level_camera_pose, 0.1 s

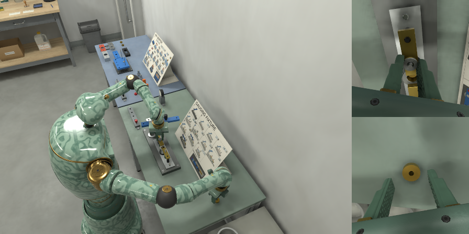R 200 1205 585, -1 100 0, 73 1 68, 52. L -115 1134 932, 1 100 -1, 100 -1 5, 21. Base. Camera 1252, -1 71 70, 100 2 0
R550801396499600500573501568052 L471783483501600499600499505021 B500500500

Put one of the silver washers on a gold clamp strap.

L471785483501600499600499505000
